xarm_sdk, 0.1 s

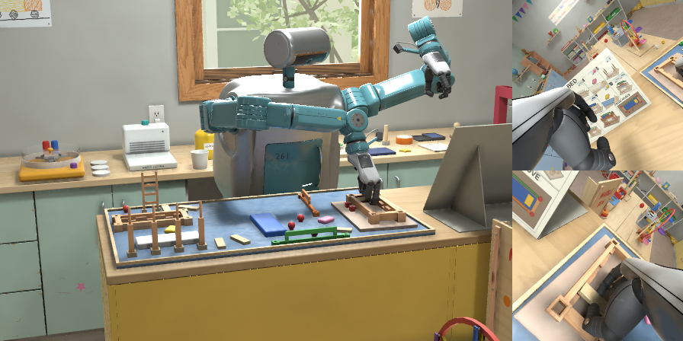R 531 45 33, -23 8 -97, 96 -14 -24, 8, tips 18 31 107, 18 62 108, 6 45 63. L 447 327 288, 0 0 -100, -100 0 0, 17, tips 17 -24 106, 17 -70 107, 6 -44 75. Base. Camera 2159 -974 591, -89 38 -24, 39 92 -1
right.set_servo_cartesian([531.5, 45.1, 32.8, -166.3, -2.4, 81.3])
right.set_gripper_position(69)
right.move_thumb(17.8, 30.7, 106.9)
right.move_index(18.1, 62.0, 108.2)
right.move_middle(6.3, 44.9, 62.8)
left.set_servo_cartesian([446.7, 326.7, 287.6, 180.0, 0.0, -90.0])
left.set_gripper_position(154)
left.move_thumb(17.4, -24.3, 106.2)
left.move_index(17.1, -70.0, 107.5)
left.move_middle(6.2, -43.6, 74.6)
base.move(0.0, 0.0, 0.0)

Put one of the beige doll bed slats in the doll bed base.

right.set_servo_cartesian([531.7, 44.6, 37.2, -166.3, -2.5, 81.3])
right.set_gripper_position(94)
right.move_thumb(17.8, 28.1, 107.3)
right.move_index(18.2, 63.2, 107.9)
right.move_middle(6.3, 45.0, 62.8)
left.set_servo_cartesian([446.6, 326.7, 287.7, 180.0, 0.0, -90.0])
left.set_gripper_position(157)
left.move_thumb(17.4, -24.1, 106.3)
left.move_index(16.9, -70.4, 107.6)
left.move_middle(6.2, -43.6, 74.2)
base.move(-0.1, -0.1, 0.0)
